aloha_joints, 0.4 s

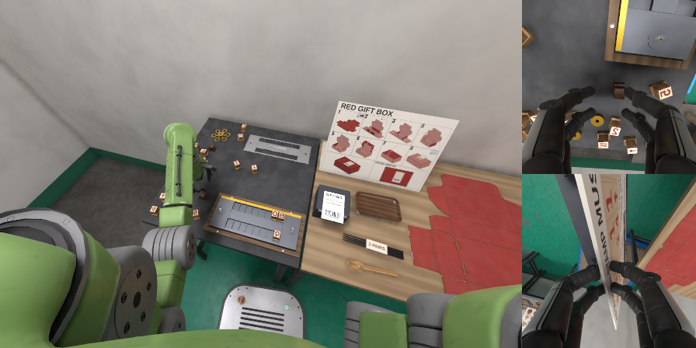R joints 101 -6 89 53 113 154 4, -17 -672 1117, -10 -36 -93, 98 14 -16, 0, tips 18 -7 145, 18 7 146, -18 7 146, -18 -6 146. L joints 15 -18 79 46 52 -136 34, 481 297 893, -1 -1 -100, -100 5 1, 40, tips 18 28 147, 18 -28 147, -18 -28 146, -18 28 147. Torso joints 717. Base. Head 8 55. Camera 103 8 1553, 57 8 -82, 14 -99 0
[0.255, -0.309, 1.372, 0.795, 0.910, -2.382, 0.592, 0.32, 0.018, 0.028, 0.147, 0.018, -0.028, 0.147, -0.018, -0.028, 0.146, -0.018, 0.028, 0.147, 1.761, -0.098, 1.562, 0.924, 1.977, 2.682, 0.063, 0.00, 0.018, -0.007, 0.145, 0.018, 0.007, 0.146, -0.018, 0.007, 0.146, -0.018, -0.006, 0.146, 0.717, 0.000, 0.000, 0.000, 0.140, 0.959]

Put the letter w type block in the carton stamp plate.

[0.483, -0.029, 1.173, 0.679, 0.848, -2.304, 0.343, 0.32, 0.018, 0.029, 0.147, 0.018, -0.028, 0.147, -0.018, -0.028, 0.146, -0.018, 0.027, 0.147, 1.758, -0.100, 1.566, 0.925, 1.971, 2.681, 0.063, 0.00, 0.018, 0.016, 0.131, 0.019, -0.029, 0.121, -0.017, -0.028, 0.123, -0.017, 0.031, 0.118, 0.717, 0.000, 0.000, 0.000, 0.140, 0.959]
